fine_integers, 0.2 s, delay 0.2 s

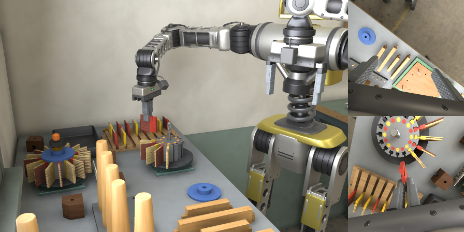R 376 -372 163, -1 0 -100, 96 27 -1, 6. L 369 164 354, 0 0 -100, 0 100 0, 110. Base. Camera 1144 577 585, -65 -69 -32, -73 69 0
37601,-37203,16323,-18945,-25007,100,602,36923,16417,35443,-25,31412,-2,11000,0,0,0

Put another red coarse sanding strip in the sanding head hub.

37979,-35338,15406,-17815,-25854,20,1,36901,16395,35455,-25,31411,-7,11000,-3,4,2
